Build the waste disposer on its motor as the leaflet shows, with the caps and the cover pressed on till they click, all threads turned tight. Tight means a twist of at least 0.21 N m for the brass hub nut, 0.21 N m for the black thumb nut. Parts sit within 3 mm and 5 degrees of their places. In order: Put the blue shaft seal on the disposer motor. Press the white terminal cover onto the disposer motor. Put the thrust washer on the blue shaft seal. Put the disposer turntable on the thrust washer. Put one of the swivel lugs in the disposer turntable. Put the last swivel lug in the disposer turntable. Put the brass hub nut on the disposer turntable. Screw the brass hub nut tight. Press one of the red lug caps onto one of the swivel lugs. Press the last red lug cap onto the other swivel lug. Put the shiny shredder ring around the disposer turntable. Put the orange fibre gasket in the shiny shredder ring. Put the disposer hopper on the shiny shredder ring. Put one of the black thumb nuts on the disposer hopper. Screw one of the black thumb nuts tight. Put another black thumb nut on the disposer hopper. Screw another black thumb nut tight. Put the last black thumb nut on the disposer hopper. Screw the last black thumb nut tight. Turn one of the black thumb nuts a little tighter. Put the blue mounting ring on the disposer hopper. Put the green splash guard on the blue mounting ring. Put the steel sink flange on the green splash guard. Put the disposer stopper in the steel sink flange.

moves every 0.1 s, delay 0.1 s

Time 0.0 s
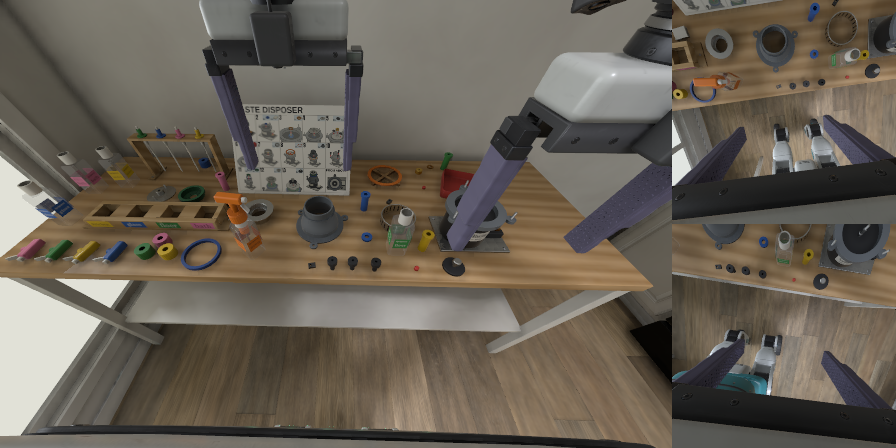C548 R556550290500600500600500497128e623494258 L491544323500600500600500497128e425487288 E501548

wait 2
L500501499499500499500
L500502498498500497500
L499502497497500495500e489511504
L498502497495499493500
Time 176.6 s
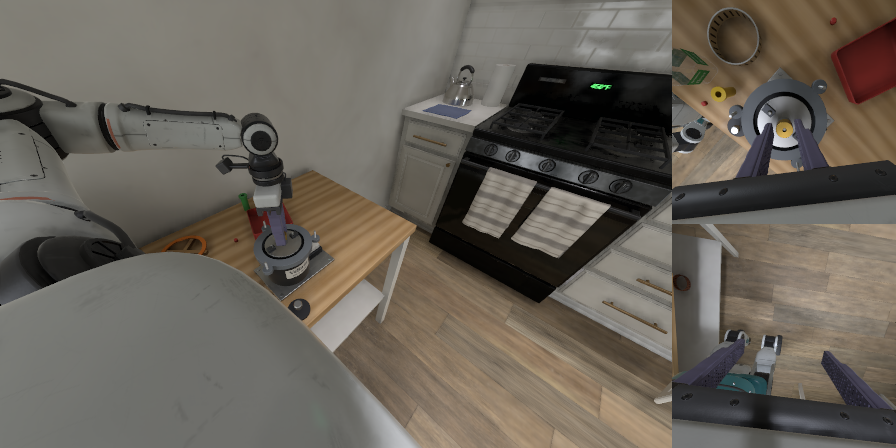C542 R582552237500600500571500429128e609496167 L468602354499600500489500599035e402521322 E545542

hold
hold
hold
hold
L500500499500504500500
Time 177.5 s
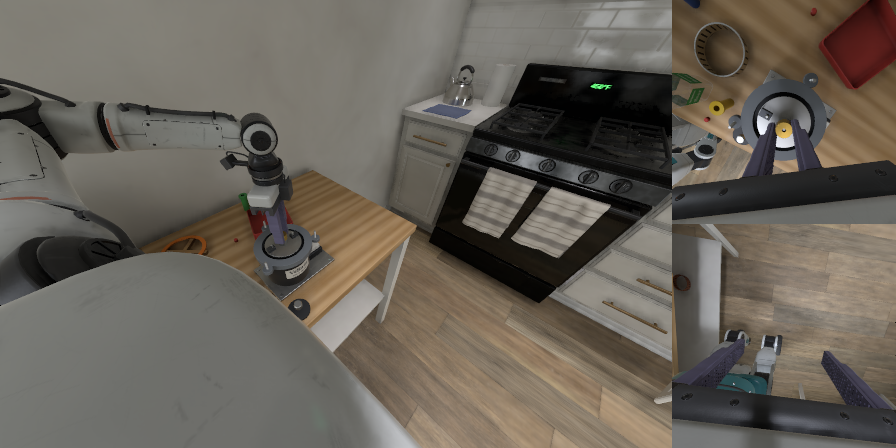C542 R582552237500600500571500429128e609496167 L468602355500600500519500598025e402521322 E545542

L501500499500548500500
L501500499500548500500
L501500499500547500500
L501500499500547500500
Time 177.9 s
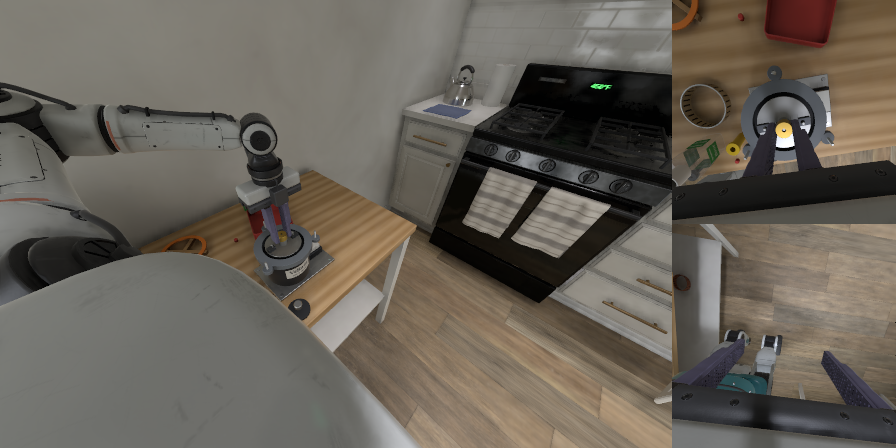C542 R582552237500600500571500429128e609496167 L468602355500600501579500561025e402522321 E545542

L501500499500547501500
L501500500500547501500
L501500500500548500500
L501500499500548500500
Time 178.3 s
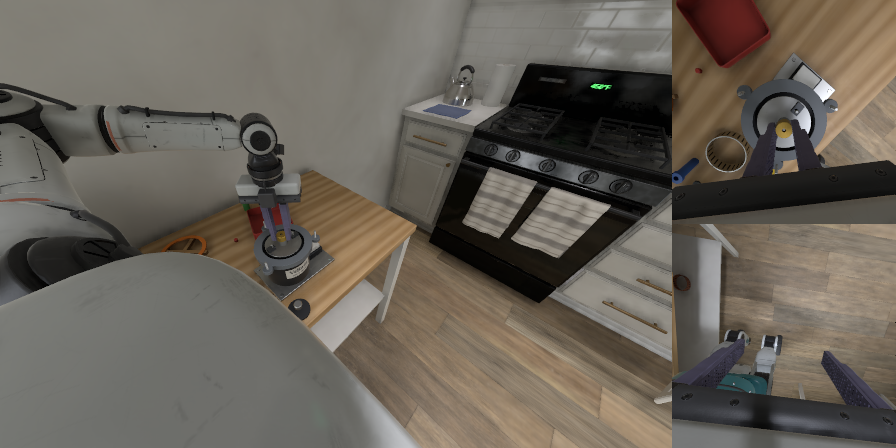C542 R582552237500600500571500429128e609496167 L468602355500600500600500495025e402523321 E545542

L501500499500547501500
L501500499500543501500
L501500500500527500500
L501500500500510500500
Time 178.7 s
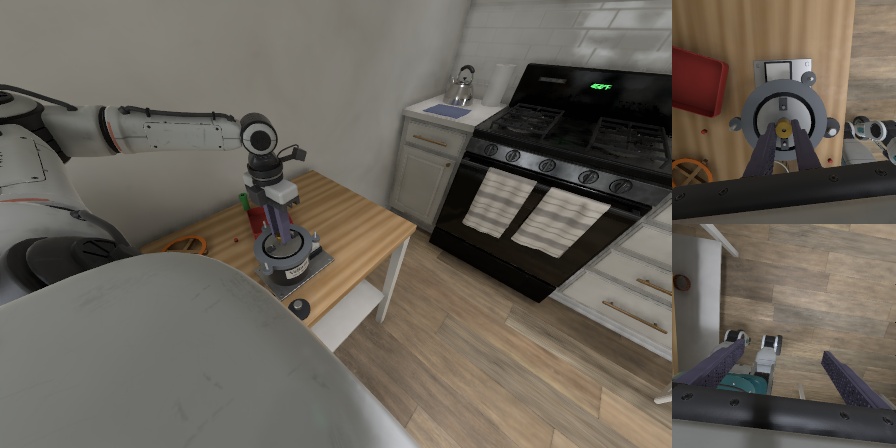C542 R582552237500600500571500429128e609496167 L468602354500600500573500431025e402523321 E545542

hold
hold
L501500499500514500500
L501500499500526500500
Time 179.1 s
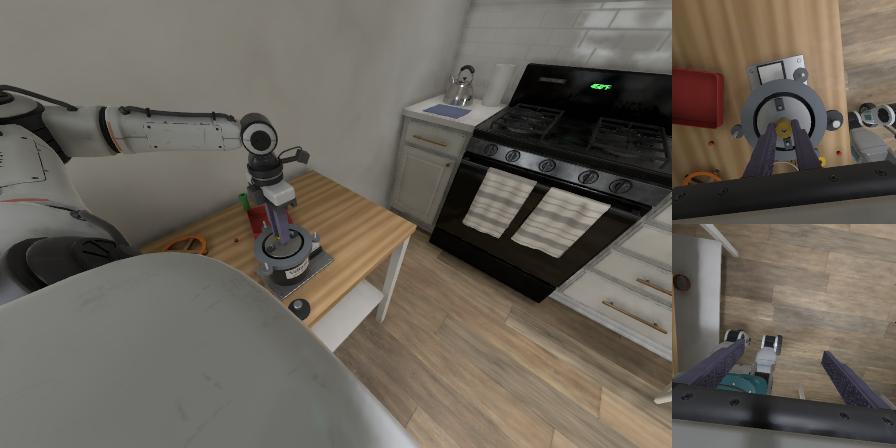C542 R582552237500600500571500429128e609496167 L468602355500600500566500425025e402523322 E545542

L501500499500519500500
hold
hold
L501500500500514500500
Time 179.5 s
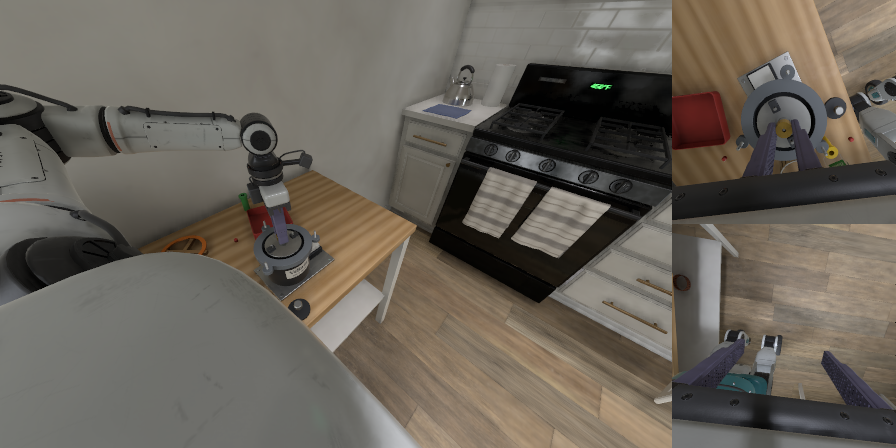C542 R582552237500600500571500429128e609496167 L468602354500600500545500411025e402523321 E545542

L501500500500526500500
L501500499500519500500
L501500499500507500500
hold
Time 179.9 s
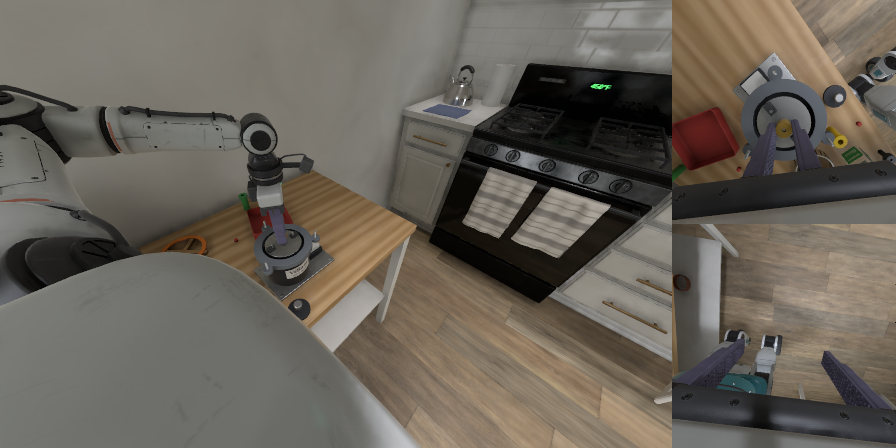C542 R582552237500600500571500429128e609496167 L468602355500600500521500402025e402523322 E545542

hold
L501500499500514500500
L501500499500526500500
L501500499500519500500
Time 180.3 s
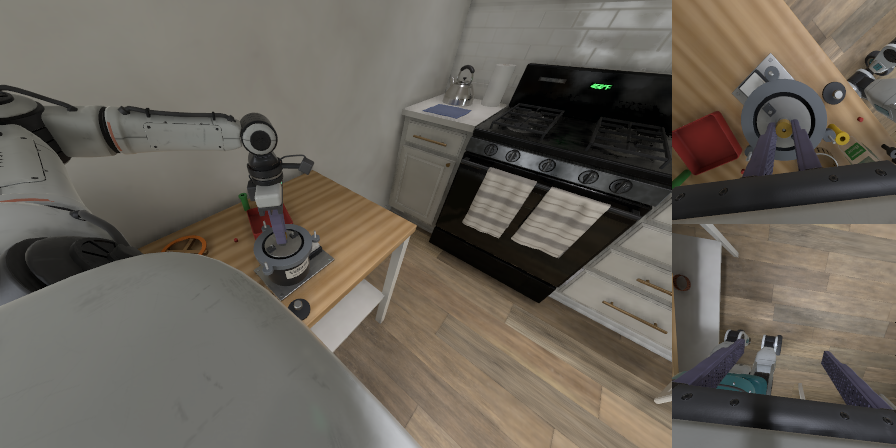C542 R582552237500600500571500429128e609496167 L468602355500600500511500401025e402523321 E545542

hold
L501500499500501500500
hold
L501500499500502500500
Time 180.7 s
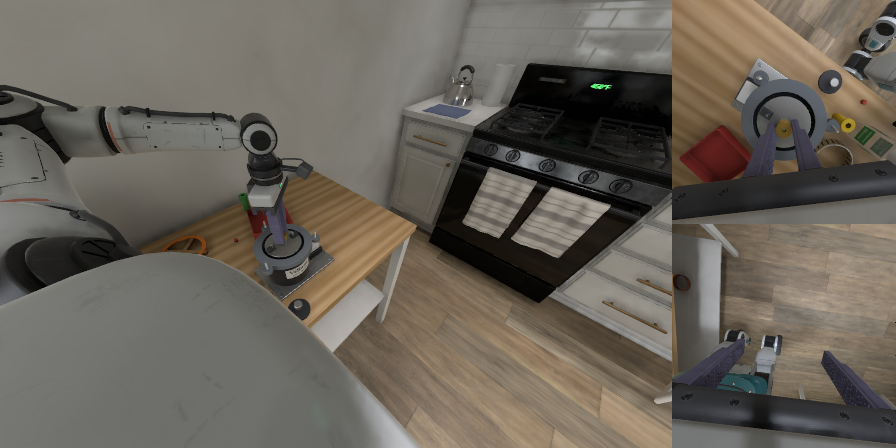C542 R582552237500600500571500429128e609496167 L468602355500600500494500400025e402523321 E545542

L501500499500514500500
L501500499500525500500
L501500499500518500500
L500500499500507500500
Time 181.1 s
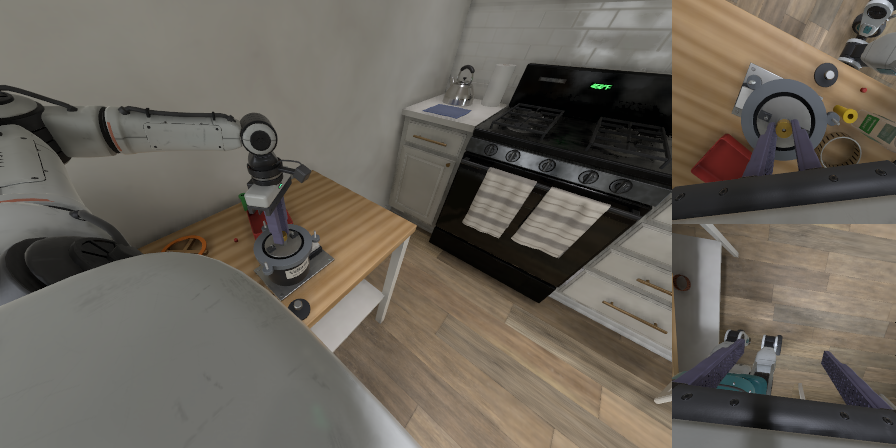C542 R582552237500600500571500429128e609496167 L468602355500600500475500403025e402523321 E545542

hold
hold
L500500500500502500510
L500500500500502500509
hold
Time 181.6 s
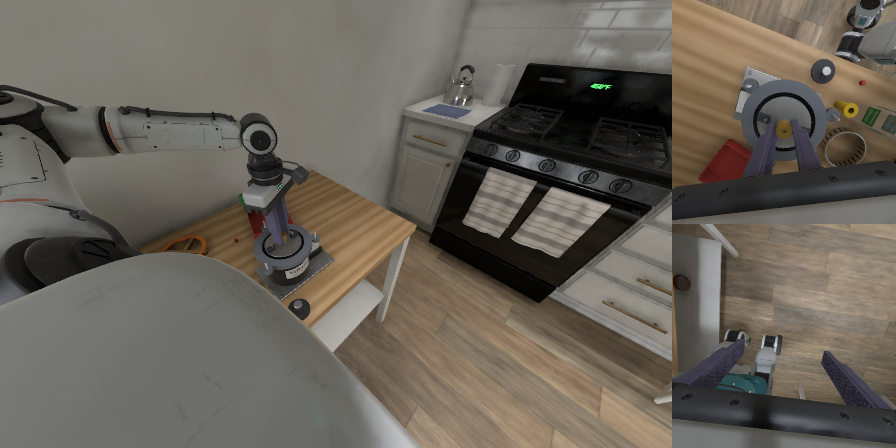C542 R582552237500600500571500429128e609496167 L468602355500600500470500405026e402523322 E545542

hold
hold
hold
L500499500
L500497500
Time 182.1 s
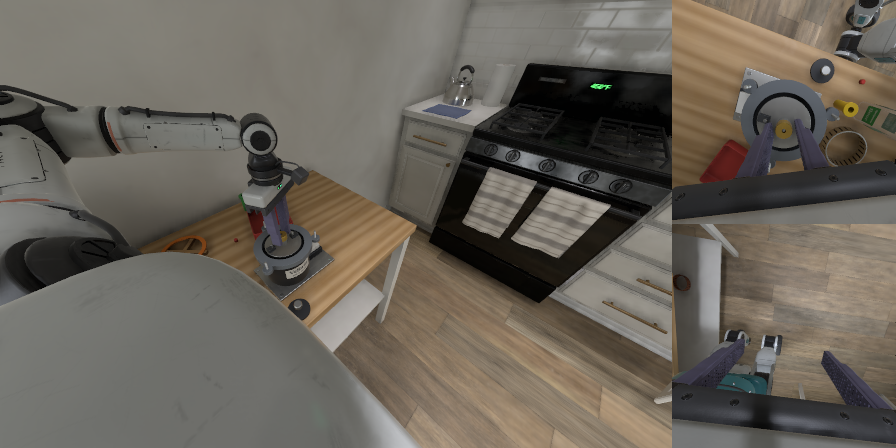C542 R582552237500600500571500429128e609496167 L468602354500600500469500405035e402523322 E545542

L500494500
L500488500
L500484500
L500485500
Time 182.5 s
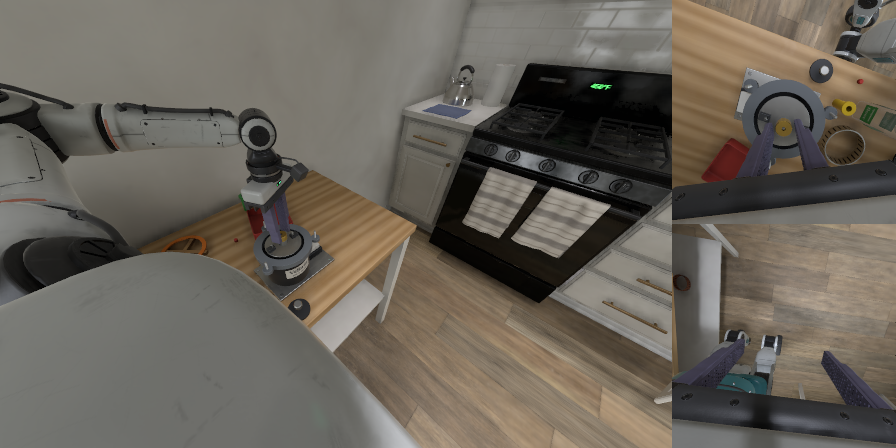C542 R582552237500600500571500429128e609496167 L468599354500600500469500405035e402522321 E545542

L500489500
L500494500
hold
L500500500
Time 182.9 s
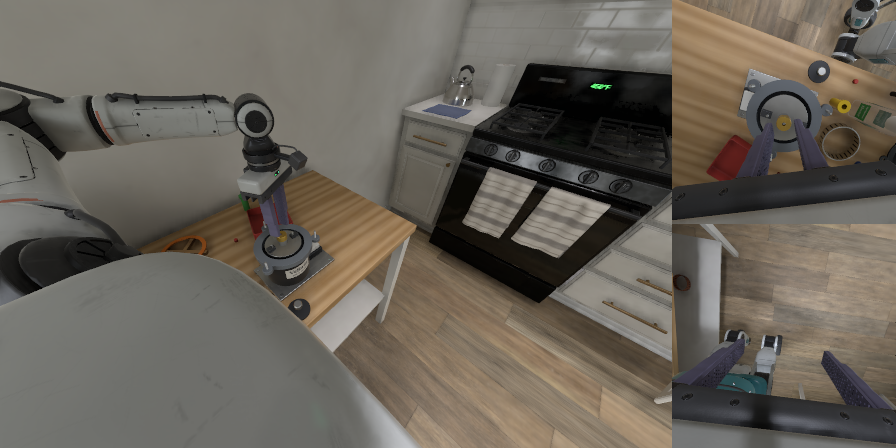C542 R582552237500600500571500429128e609496167 L468594354500600500469500405035e401522321 E545542

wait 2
Le502494500
Le503483498
Le505475497
Le507470496
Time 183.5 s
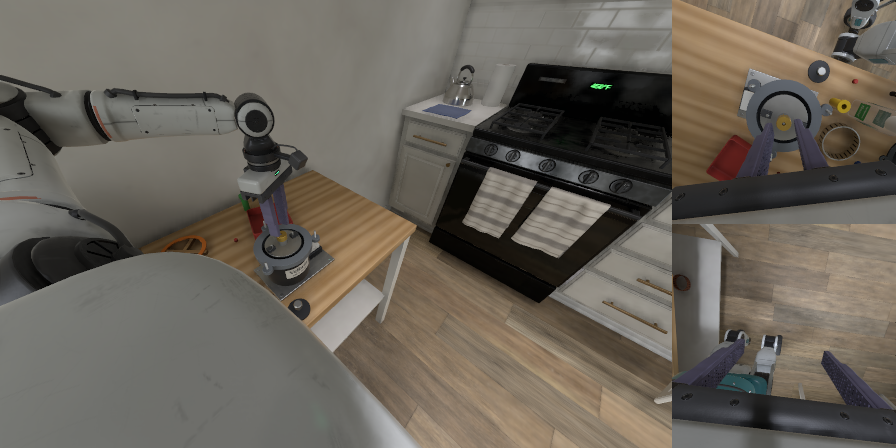C542 R582552237500600500571500429128e609496167 L468594354500600500469500405035e402518320 E545542

Le510467495
Le514465495
Le517464494
Le519464494
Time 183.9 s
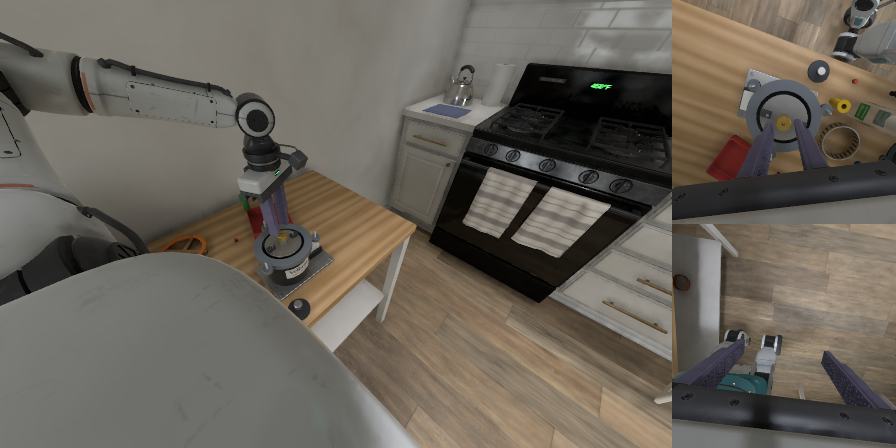C542 R582552237500600500571500429128e609496167 L468594354500600500469500405035e407504319 E545542

Le521466494
L500500500500500500500e524468494
Le526471493
Le522477494
